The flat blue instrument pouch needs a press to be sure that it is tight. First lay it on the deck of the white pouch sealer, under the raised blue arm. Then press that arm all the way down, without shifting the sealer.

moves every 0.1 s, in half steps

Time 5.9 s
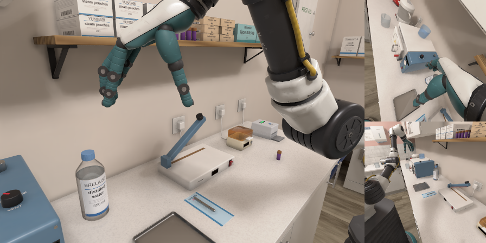C519 R489520329500600500400500501096t515488623i521606624m504606625r487607622l472604602e562532339

R503496497
Rm500498500
Ri498500500m500481499r500489501l500498501
R504498498i496500500m500456485r500458494l502476507
Ri495500500m502446462r502437467l506446496
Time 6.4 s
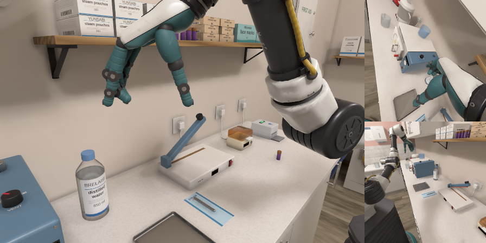C519 R489520329500600500400500501085t515488623i518605624m504570616r487574619l473587608e562532339

Rm502461457r503452448l507440467
Ri498500500m502484471l505464455
Rl501491467
Rm500499494l500501486
Rt500501500i500499500m500500495r500500495l500501495
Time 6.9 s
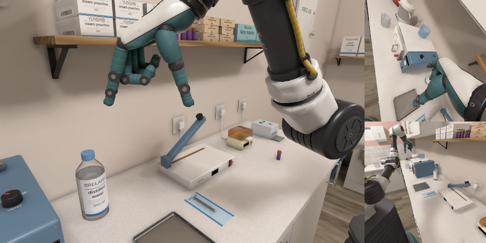C519 R489520329500600500400500501071t515488623i515605624m506543576r490540570l479538562e562533339

R495512506499498499500t500512501i500489501l500501497
R480536519496496499500t500515501i500487501
R468562536493492496500t500513498i500485494
R461578546491492495500t500510494i500492495
R463586550490490496500t500506493i500495493
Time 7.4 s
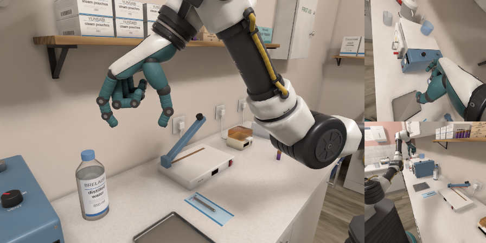C519 R482534336503600495400503496042t515507620i515586620m506543574r490540566l478539560e559540343

R467590551491490498500
R473590551491492498500t500502499i500498500
R477590549491492498500t499500498i500500499
R481590551491492498500t499500498
R486590552493492499500t500500498
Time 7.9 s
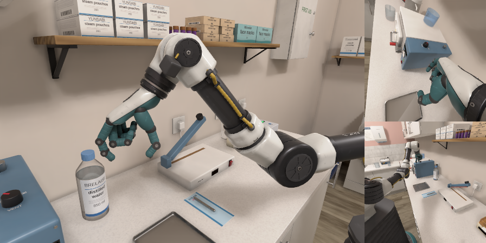C519 R476557349506599488401505488039t515509616i516584617m506543574r490540566l478539560e557557354

R490582547494494500500
R495570539494496500500
R499544526
R502520510500498500500
hold
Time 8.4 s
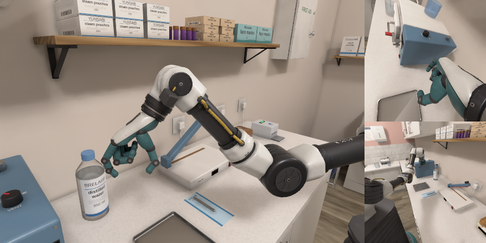C519 R474570357507599485401504485039t515510615i515584616m506543574r490540566l478539560e558568361

hold
hold
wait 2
R503494497
R504492496
hold
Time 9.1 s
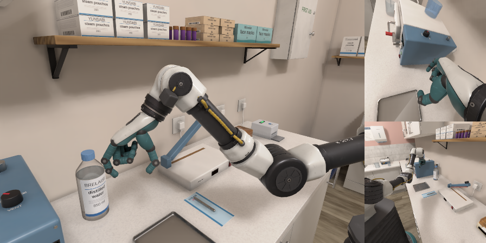C519 R474569356507599485401504485039t515510615i515584616m506543574r490540566l478539560e558568360

hold
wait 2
R501498499
Re503498503
R504498498e506494503
R504498498e509490502
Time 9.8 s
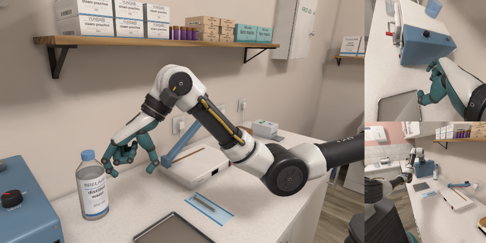C519 R474569356507599485401504485039t515510615i515584616m506543574r490540566l478539560e558567360

Re511486502
Re513484501
Re513482501
Re513482501
Re513482501
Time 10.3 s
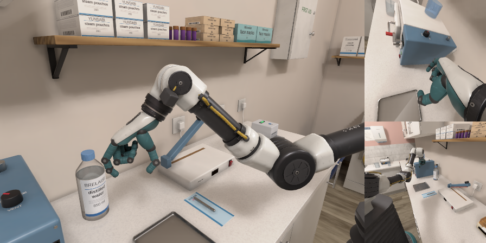C519 R475569357507599485401505485039t515510615i515584616m506543574r490540566l478539560e561563360

Re513482501
Re513480501
R503498497e513480501
R503496497e511480502
Re509484502
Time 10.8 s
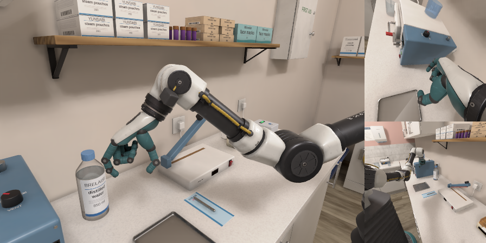C519 R475569356507599485401504485039t515510615i515584616m506543574r490540566l478539560e564559360

Re507488501
R503496497e504492501
Re501492501
hold
hold
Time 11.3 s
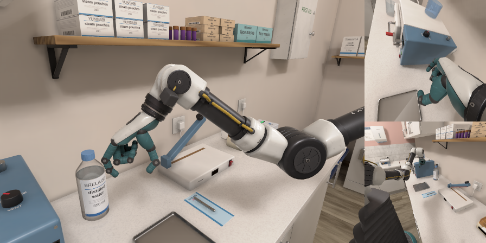C519 R474569356507599485401504485039t515510615i515584616m506543574r490540566l478539560e565556360

hold
hold
hold
R524514519499496501500t500502497i500496494
R545536540500490503500t501512491i501488491
R561556560501486501500i501488493
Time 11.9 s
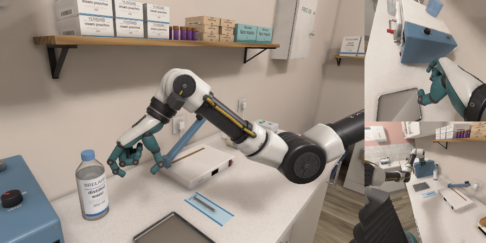C519 R478573360506599485402504482032t515514611i516578611m506543574r490540566l478539560e568562363

R566558564501484501500t501509495i501490497
R569560567501482501500t501503499
R570562566503482503500i501496500
R570562566501482501500i500498500
R569562564501484501500t500503500
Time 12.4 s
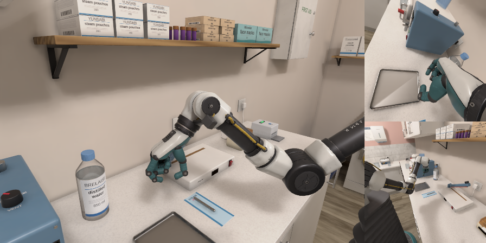C519 R495589377506599488405502468018t517523607i517568608m506543574r490540566l478539560e581580378

R567560566501484501500t500502500
R569562567500484503500t500503499i501496499m500500499r500500499l501500499
R569562564500484503500i500499500m500500501r500501500l501500500
R566562562500484503500t500503499i500497499m500500499r500500499l500500499
R560562556501486501500t500501500i499502500m500500501r500500501l500500501
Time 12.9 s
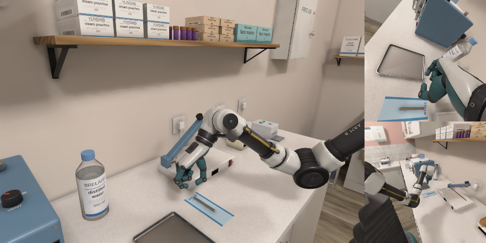C519 R511605393505599490411500455012t517527606i517565607m506543574r490540566l479539559e601589400

R554564551501488501500
R546568541500490500500i500502501
R536570532500492500500
R527566524
R518556516501498501500
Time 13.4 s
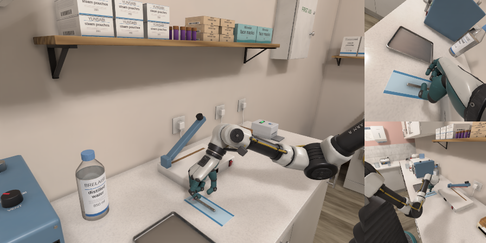C519 R521622404506599491414500448013t517527606i517567608m506543575r490540567l479539560e615590411

R510534509
R504512501
hold
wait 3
R500496497
hold
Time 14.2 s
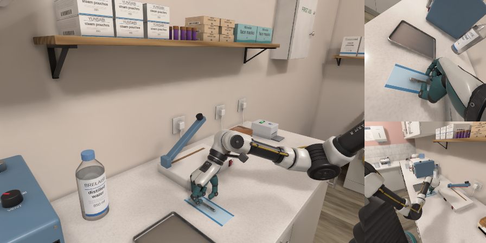C519 R522627405505599491415500448013t517527606i518567608m506543575r490540567l479539560e617591411

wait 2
R500500497
R500504497
R501506496
R501508496
R501508496
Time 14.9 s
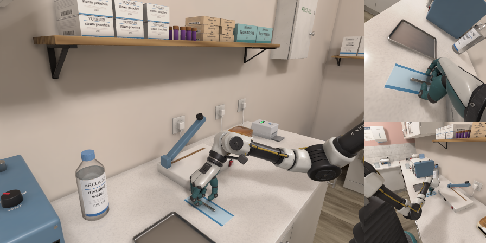C519 R522628404505599491415500448013t517527606i518567608m506543575r490540567l479539560e617591410

R500508497
R501508499
R501508499
R503510497
R501510499
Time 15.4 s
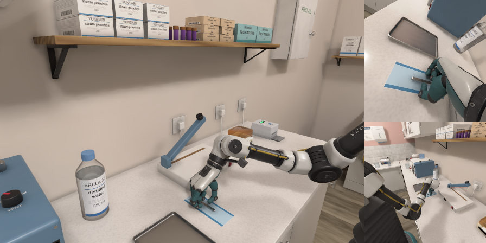C519 R522631404505599491415500448013t517527606i518567608m506543575r490540567l479539560e617592409

R501508499
R500508497
R500508497
R501496499
hold
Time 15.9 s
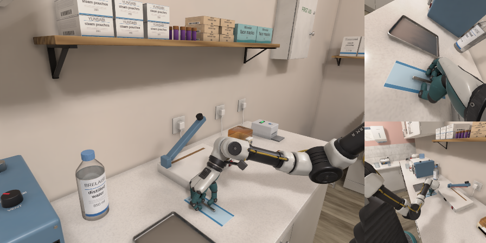C519 R522633404505599491415500448013t517527606i518567608m506543575r490540567l479539560e617592408

hold
hold
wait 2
R503498497i499500500
R503500497t501505500i500495500
hold
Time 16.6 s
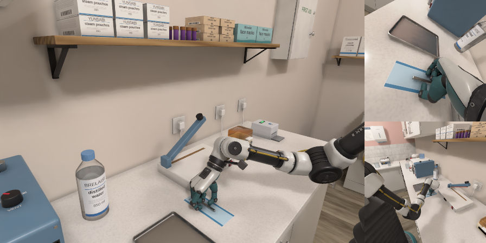C519 R522633404505599491415500448011t517528606i517566608m506543574r490540567l479539560e617592408

Ri501495500
Rt500497500i501495500
Ri501495500
Ri500495500
Ri500496500
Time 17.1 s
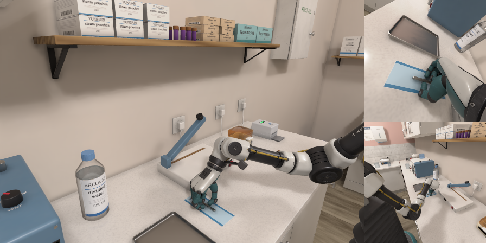C519 R522633404505599491415500448007t517528606i519558607m506543574r490540567l479539560e617592408

Ri500496501
Ri501496501
Ri501496500
Rt500502500i500499499r500500499l500500499
Rt500506499i500497498m500500498r500500497l500500498
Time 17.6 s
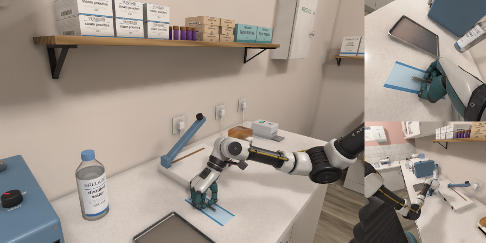C519 R522633404505599491415500448005t517528606i519553607m506543574r490540566l479539560e617592408

Rt501509498i501495497m500500497l500500497
Ri501494497m500500497r500500497l501500497
Rt500506497i501492496m500500497r500500497
Rm500500497r500500497l501501498
R499500499m500500497r500500497l500500498
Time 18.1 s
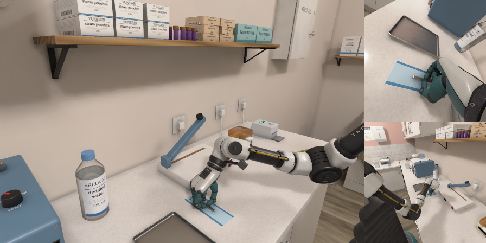C519 R522633404505599491415500448000t518534606i519554608m506543570r490540562l479540556e617592409

Rm500500497r500500497l500500498
R499500499500500500500
R500500497m500500497r500501497l500501498
R500494497
R501484499m500500497l500501498
R503472497500504500500i502491495m500501498r499501499
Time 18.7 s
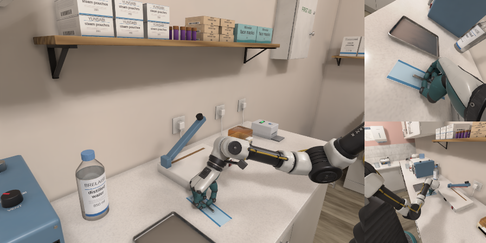C519 R522632404505599491415500448000t518534606i519553608m506543565r491541557l479541552e617592409

R507460493500512500500
R513450485500522500500
R519444482500532500500m500501499r500502499l500501499
R522444482500538500500
R521448486500540500500
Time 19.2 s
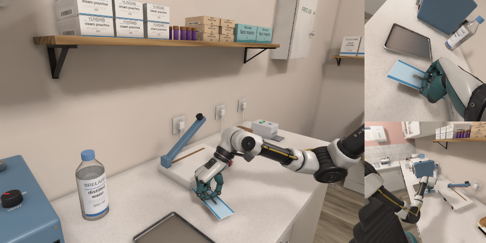C519 R525621402503599490406500466000t518534606i519553608m506545563r490543556l478542551e622593410

R515458495500540500500
R512470508500542500500
R508482518500542500500
R507490525500540500500
R504494531500540500500
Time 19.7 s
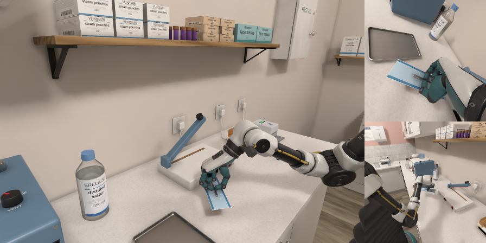C519 R528614404499599489400499501000t518534606i519553608m506545563r490543556l478542551e627595408

R503496532500540500500
R503498532501540499500
R505498534501542499500
R505498534500542500500
R503498535500542500500
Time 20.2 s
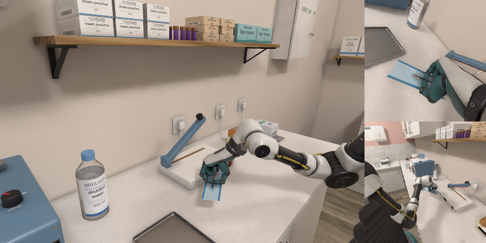C519 R529614413496599489406500535000t518534606i519553608m506545563r490543556l478542551e629596407

R503498535501540499500
R503496532501540499500
R503496532500540500500
R503498532500542500500
R503498535501542499500
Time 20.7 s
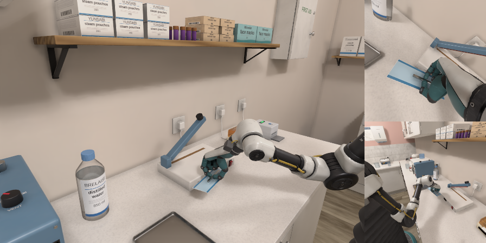C519 R529614422493599491424500565000t518534606i519553608m506545563r490543556l478542551e627596405

R503498535501542499500
R503498535503540500500t499503498i502491493
R503498532501540501500
R503496532500540500500
R503496532500542500500
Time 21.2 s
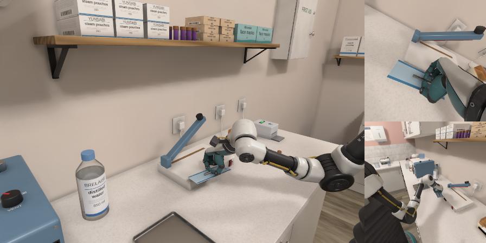C519 R530615431490599494452500587000t518534606i520552608m506545563r490543556l478542551e622596403

R505498534501542499500
R505498534501542499500
R505496534501540499500
R502496534500540500500
R502496534500540500500
